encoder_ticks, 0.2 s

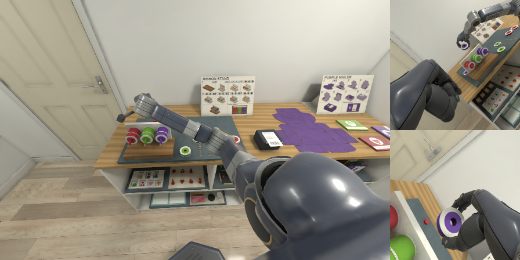R joints 18 68 -57 73 7 -68 35, 727 -138 250, 44 -24 -86, 90 7 44, 56, tips 15 9 124, 24 80 125, 6 79 125, -10 43 56, -22 42 51. L joints 69 66 -28 87 105 -103 -38, 438 345 348, 24 -35 -91, -52 74 -42, 0, tips 21 -44 80, 18 -47 124, 6 -44 74, -10 -40 66, -22 -39 60. Torso joints 585. Base. Head -33 42. Camera 105 -43 632, 62 -40 -67, -54 -84 0
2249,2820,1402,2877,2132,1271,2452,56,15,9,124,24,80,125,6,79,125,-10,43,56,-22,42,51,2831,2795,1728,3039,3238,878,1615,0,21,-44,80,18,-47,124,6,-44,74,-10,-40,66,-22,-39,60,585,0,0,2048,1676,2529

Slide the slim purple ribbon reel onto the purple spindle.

2304,2743,1351,2984,2019,1321,2483,41,16,31,122,23,69,124,6,68,123,-10,43,56,-21,42,51,2830,2795,1728,3038,3238,878,1614,0,21,-44,81,17,-48,124,6,-43,74,-10,-40,66,-22,-39,60,585,0,0,2048,1676,2529
